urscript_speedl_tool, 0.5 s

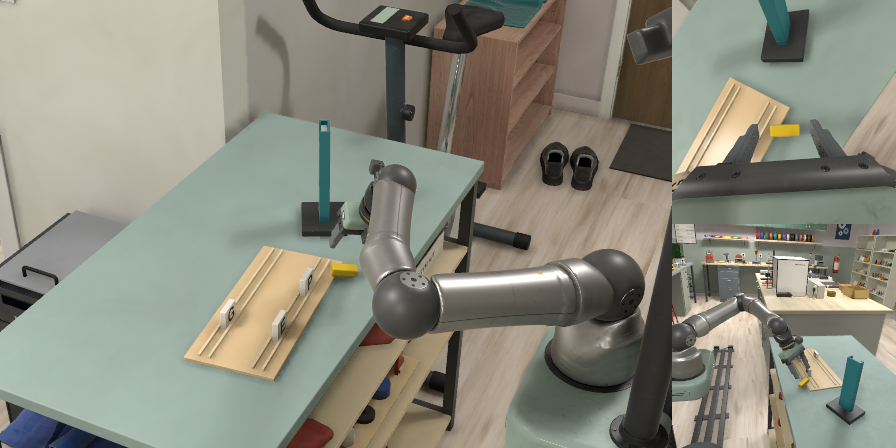R 46 1105 1661, -31 84 45, 94 21 26, 70. Base. Camera 1192, 1 54 84, 100 -1 0

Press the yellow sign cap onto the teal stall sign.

speedl(in_tool([-0.017, 0.003, 0.023, -0.04, 0.01, 0.02]), a=5)
rq_move(93)
set_base([0.000, 0.000, 0.000])
